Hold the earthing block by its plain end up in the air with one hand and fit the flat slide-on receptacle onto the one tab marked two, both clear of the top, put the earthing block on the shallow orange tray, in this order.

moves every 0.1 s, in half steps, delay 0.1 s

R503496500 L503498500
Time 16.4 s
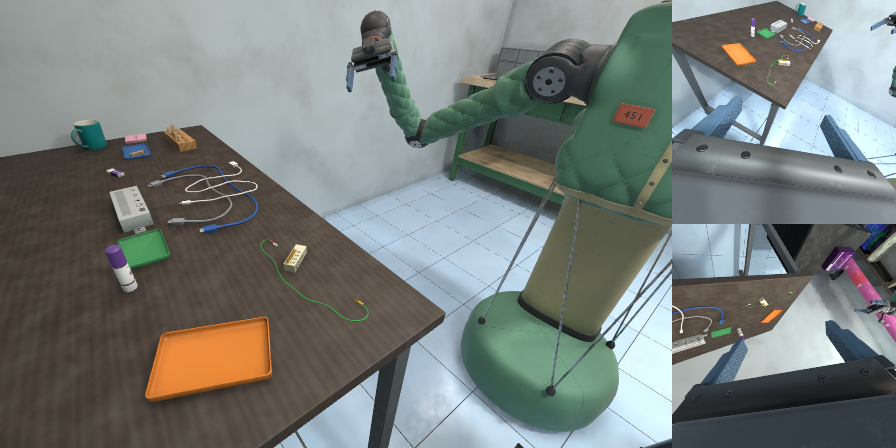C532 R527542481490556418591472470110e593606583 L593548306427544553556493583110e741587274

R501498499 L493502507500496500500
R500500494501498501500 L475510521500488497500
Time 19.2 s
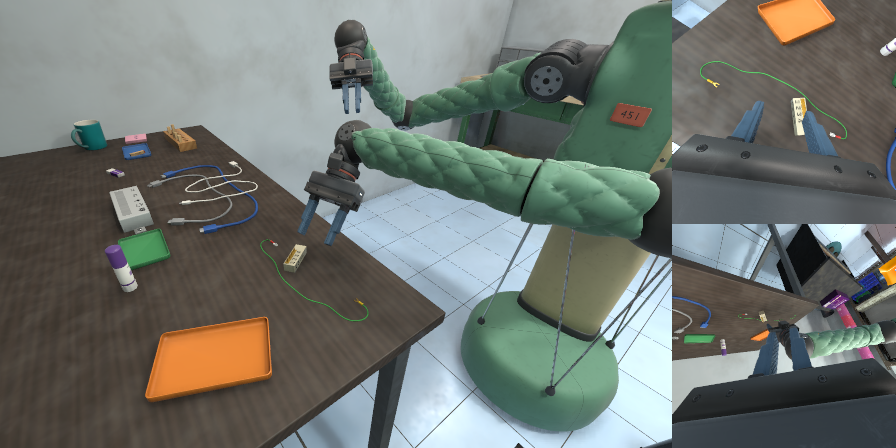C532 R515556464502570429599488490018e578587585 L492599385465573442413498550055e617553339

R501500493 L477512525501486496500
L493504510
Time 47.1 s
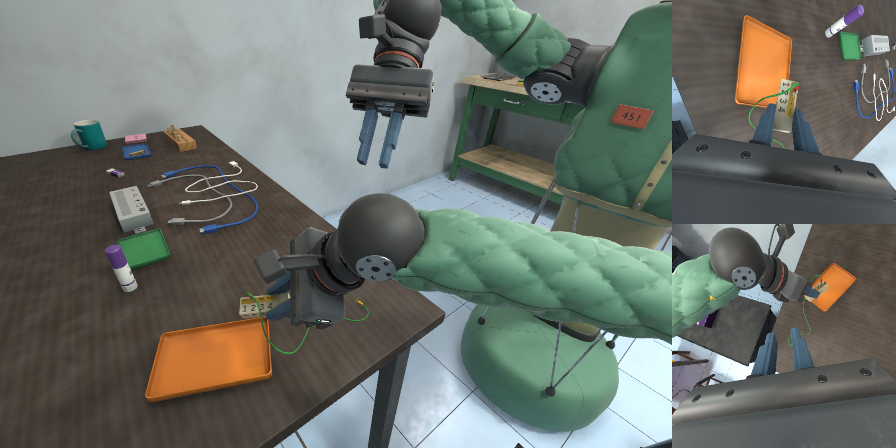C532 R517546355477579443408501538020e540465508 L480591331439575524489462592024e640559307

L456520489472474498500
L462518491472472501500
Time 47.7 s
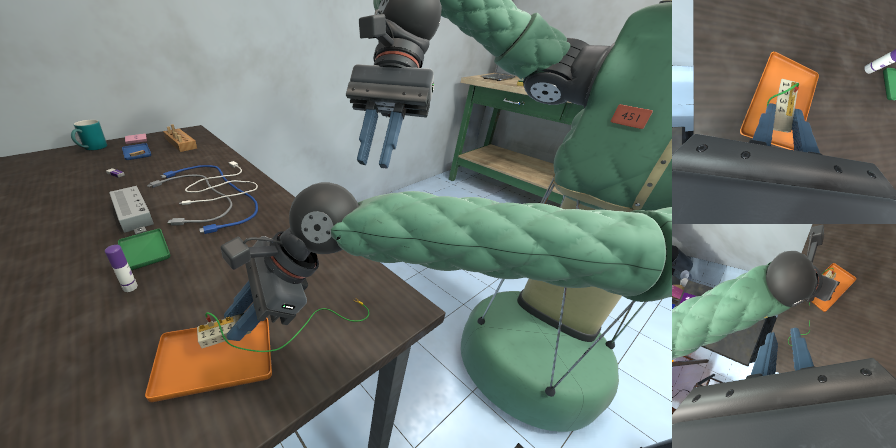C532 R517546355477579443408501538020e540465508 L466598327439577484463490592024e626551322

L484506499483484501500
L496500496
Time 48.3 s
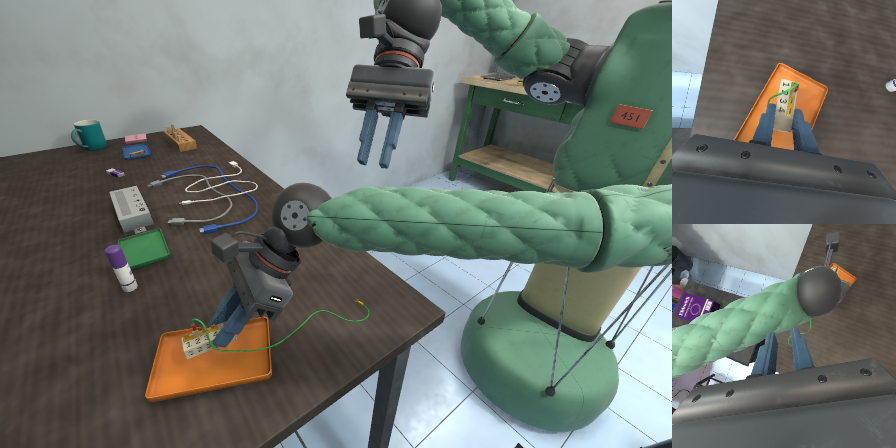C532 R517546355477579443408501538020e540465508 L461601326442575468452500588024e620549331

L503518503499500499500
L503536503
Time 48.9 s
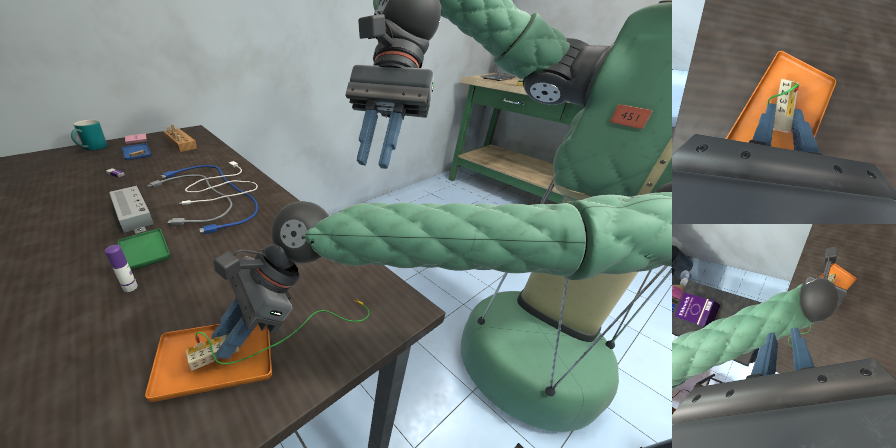C532 R517546355477579443408501538020e540465507 L461609327442575468452501588024e619553334

L504504501
hold
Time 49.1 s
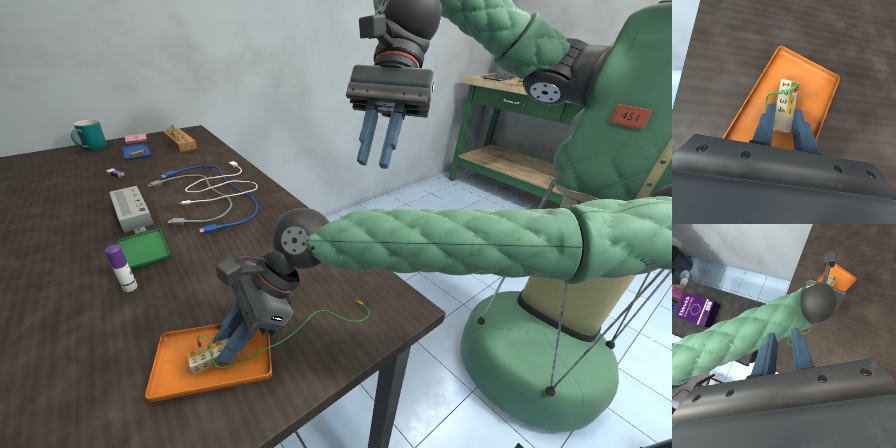C532 R517546355477579443408501538020e540465508 L460611327442574467452501588024e619554334

hold
R499494516 L506502500500500497518
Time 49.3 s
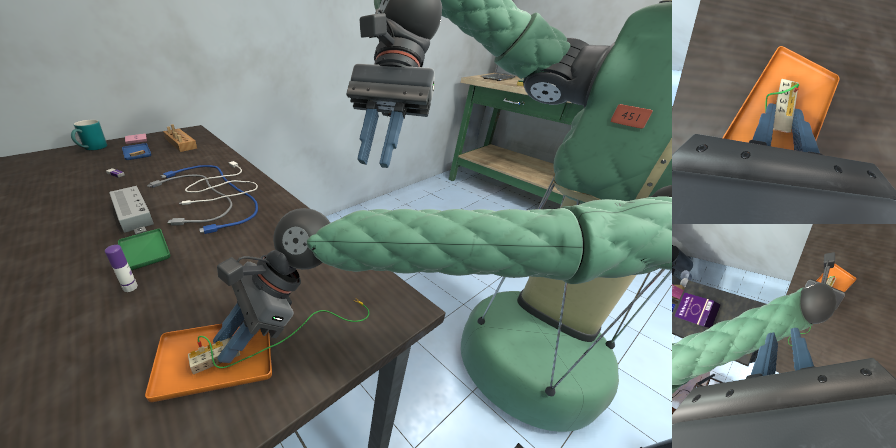C532 R517546355477579443408501538020e540465508 L461611327442574467452501588024e619554335

R495490534 L506500500
R491484560e493532557 L511490505
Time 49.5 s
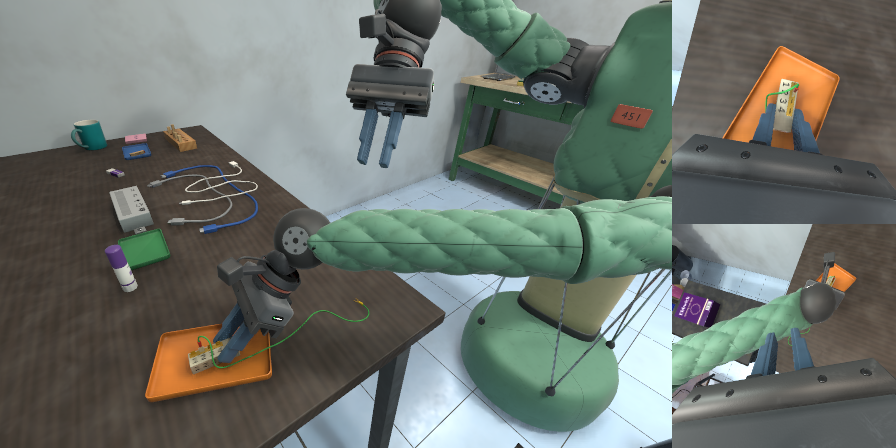C532 R516546356477579443408501538020e540465509 L461611327442574467452501588024e619554335

R487478575 L519472509
R487476584 L529450513
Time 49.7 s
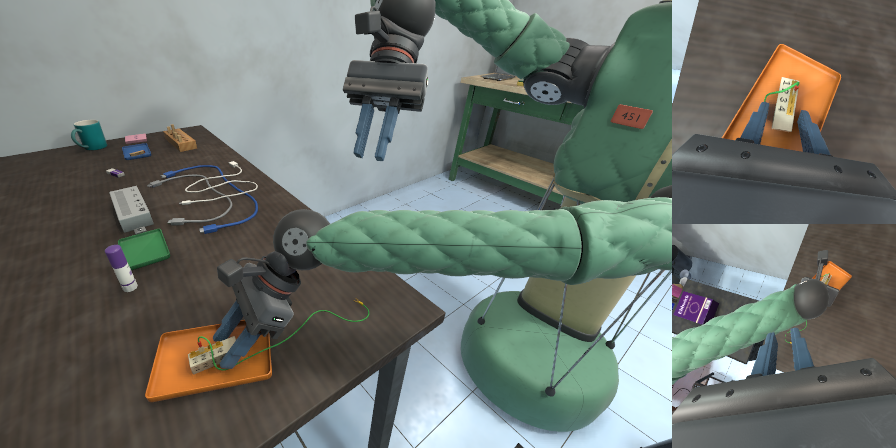C532 R515545362477579443408501538020e540467515 L461612327442575467452502588042e619554334

R488476582 L535436519
R487478581 L536426517
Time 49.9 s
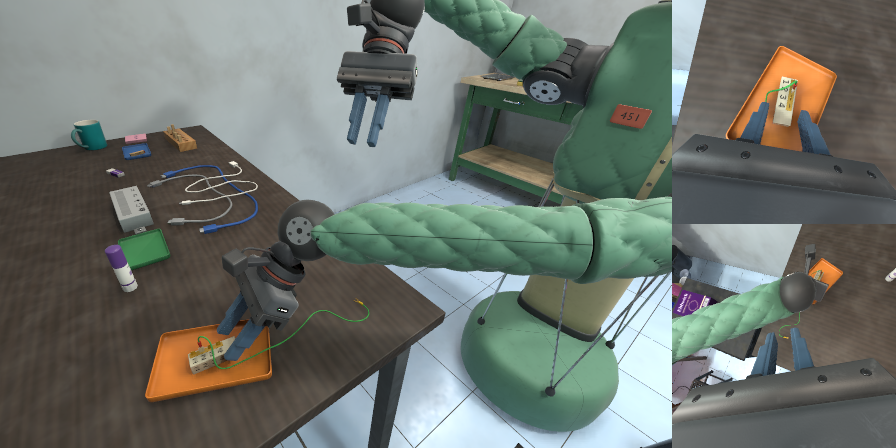C532 R513543371477579443408501538020e541470525 L463607329442575467452502588042e621552330

R486478580 L534420516
R484480581500500500500e507554572 L532416516
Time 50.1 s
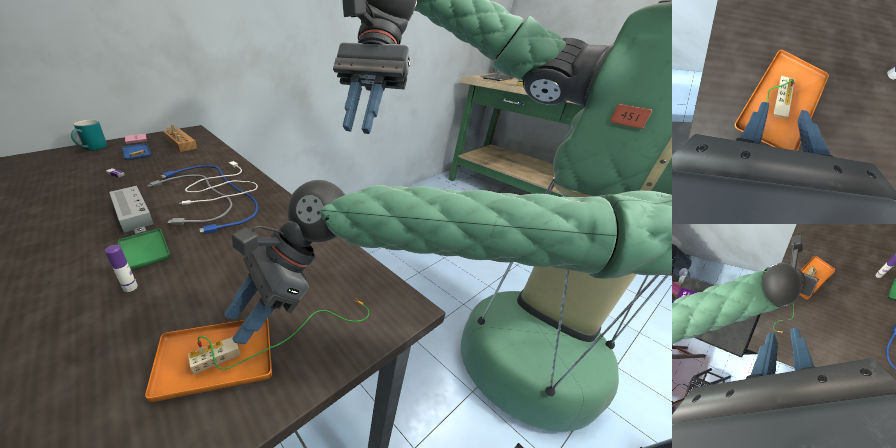C532 R512541379477579443408501538020e543474534 L467600331442575467452502588042e624548325

R484480578 L529414516
R488482565 L525426515
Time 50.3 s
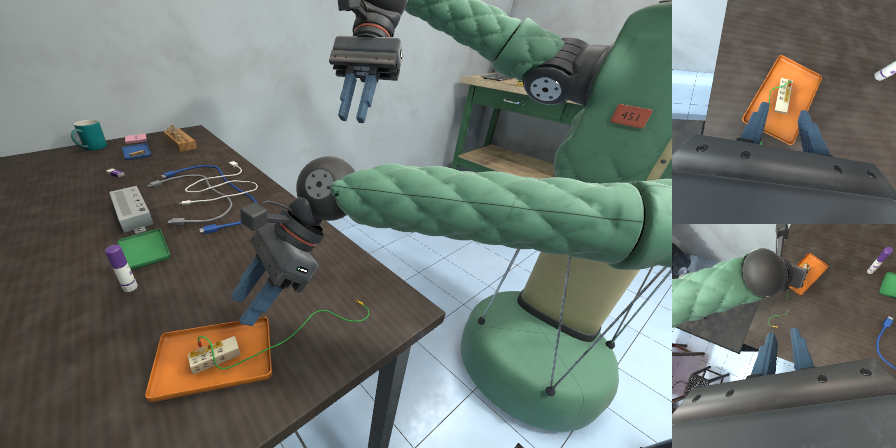C532 R509538390477579443408501538020e545482548 L471589333442575467452502588042e627542319

R494486547 L520444508
R499492521 L513468501
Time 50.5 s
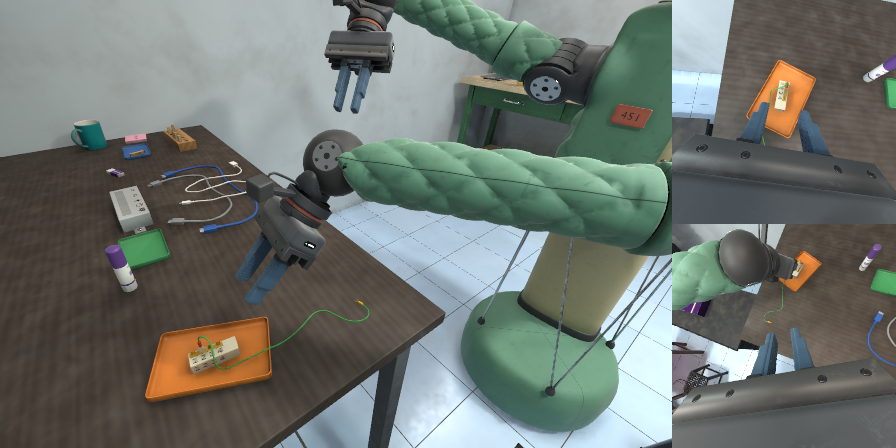C532 R508537395477578442408501538020e546484551 L473583334442575467452502588042e628540318

R500494506
R501496499 L501496501501500501500
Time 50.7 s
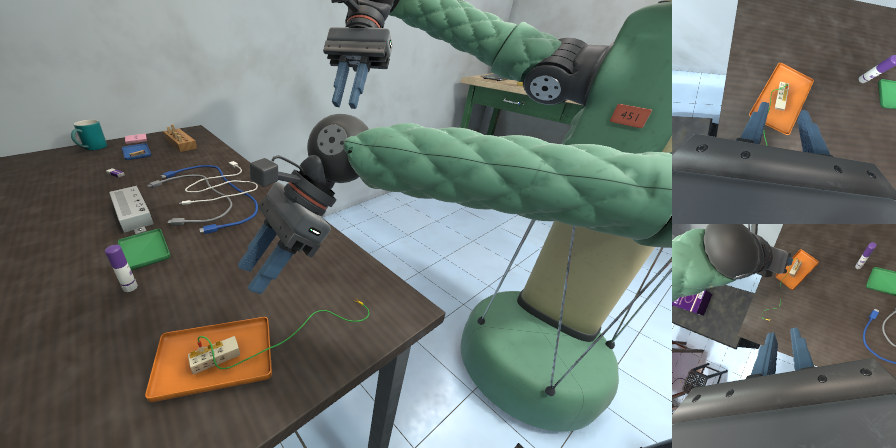C532 R508536398477579443408501538020e546486553 L474580334443575467452502588042e628538317

hold
hold
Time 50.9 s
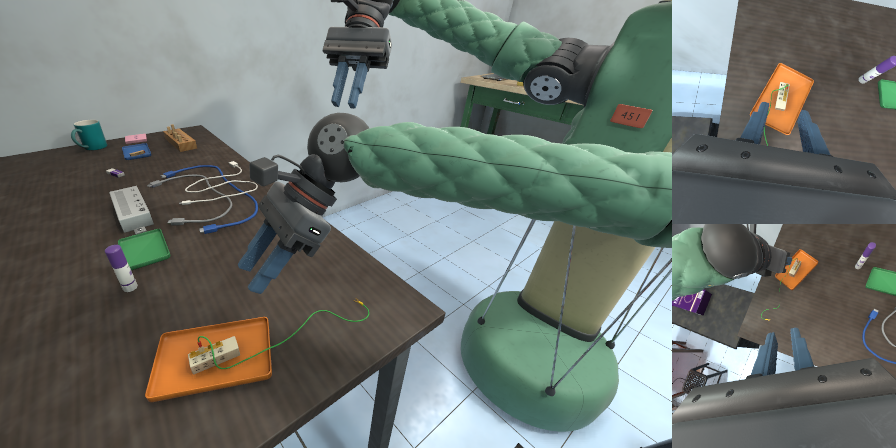C532 R507537398477579443408501538020e547486553 L474580334442575468452501588042e628539317

hold
R504496501
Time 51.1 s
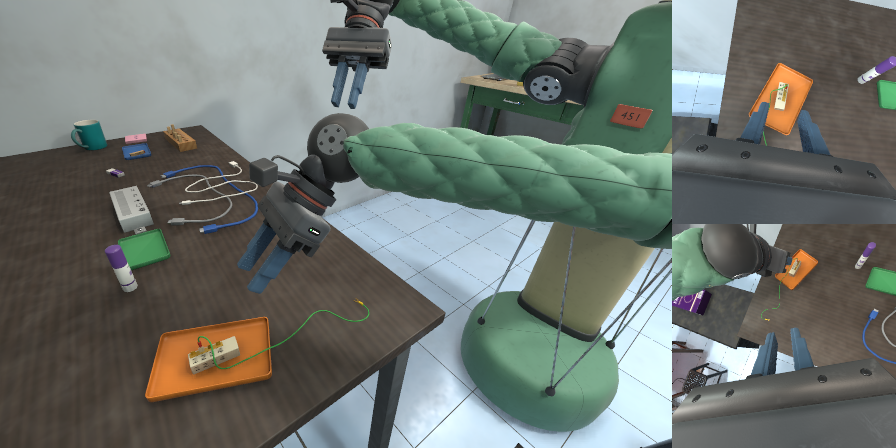C532 R507536398477579443408501538020e547486553 L473580334442575468452501588042e628539317

hold
L506496500
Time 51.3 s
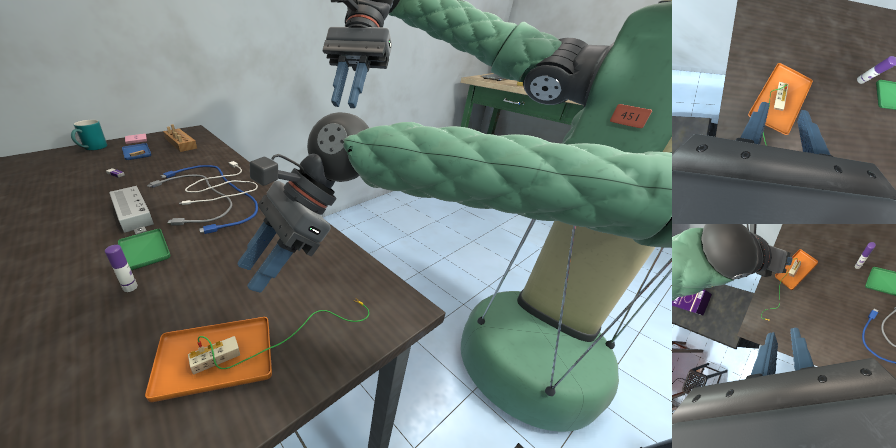C532 R507536398477579443408501538020e547486554 L474580334442575468452501588042e628538317

hold
hold
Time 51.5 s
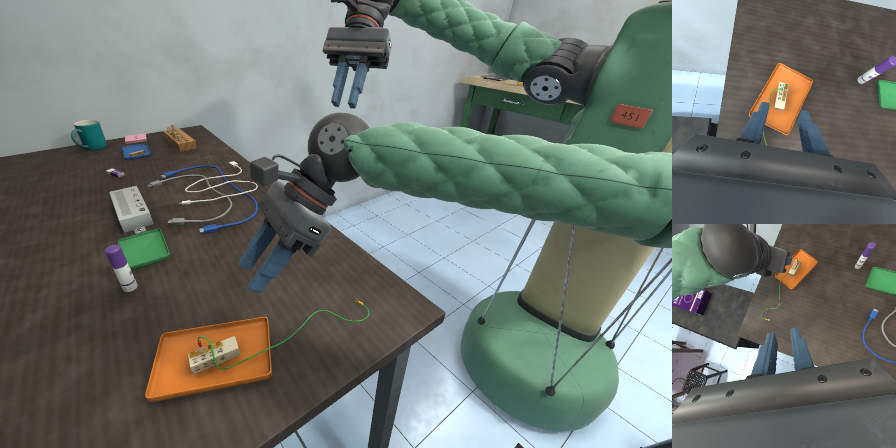C532 R507536398477579443408501538020e547486554 L474580334442575468452501588042e628538317

L503494500
hold
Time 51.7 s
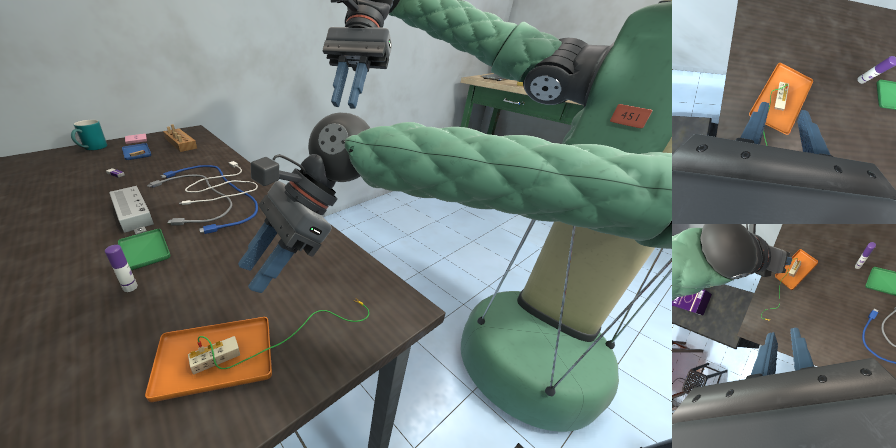C532 R507536398477579443408501538020e547486553 L474580334442575468452501588042e629538317

hold
hold
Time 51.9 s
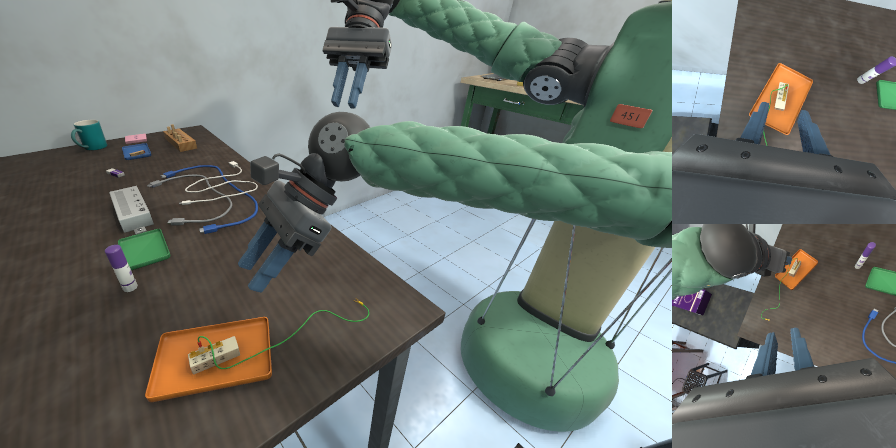C532 R507536398477579443408501538020e547486554 L474580334442575468452501588042e628538317

hold
hold
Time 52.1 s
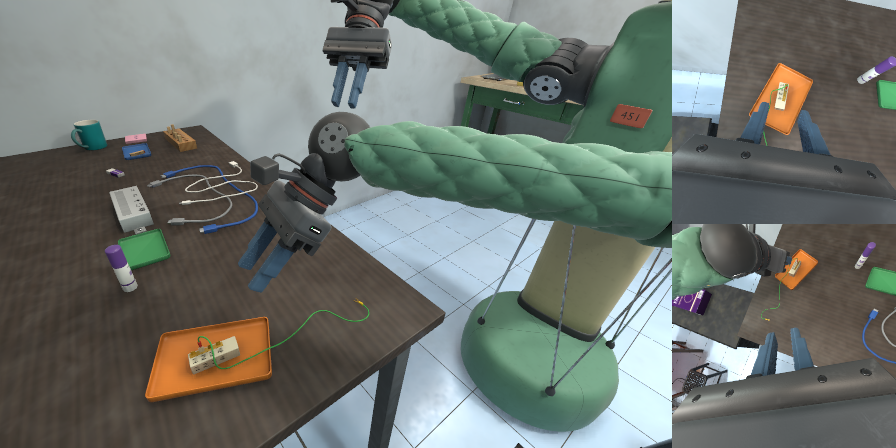C532 R507536398477579443408501538020e547486554 L474580334442575468452501588042e628538317

hold
hold
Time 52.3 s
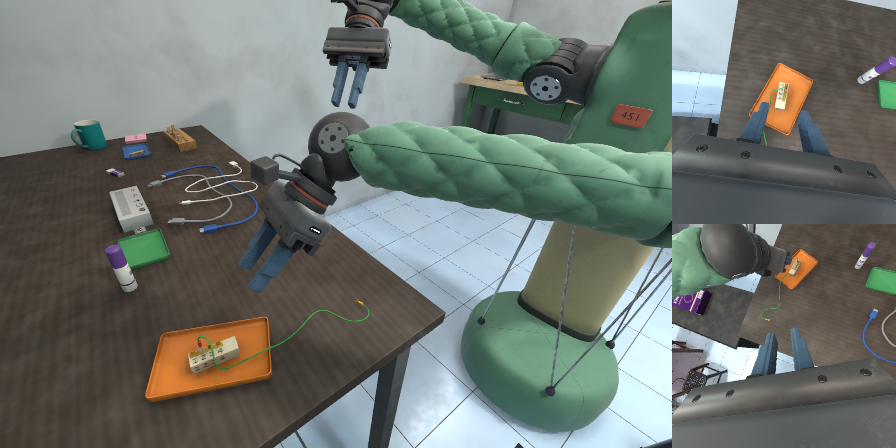C532 R507536398477579443408501538020e547486554 L474580334442575468452501588042e628538317

hold
hold
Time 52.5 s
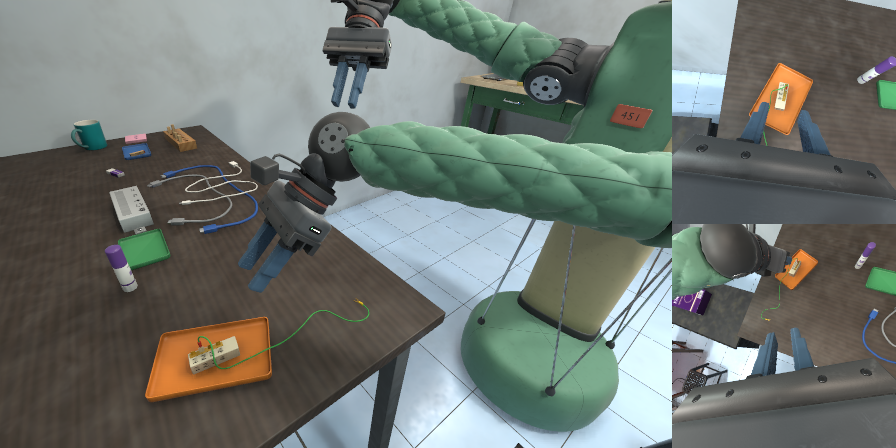C532 R507536398477579443408501538020e547486554 L474580334442575468452501588042e628538317

done
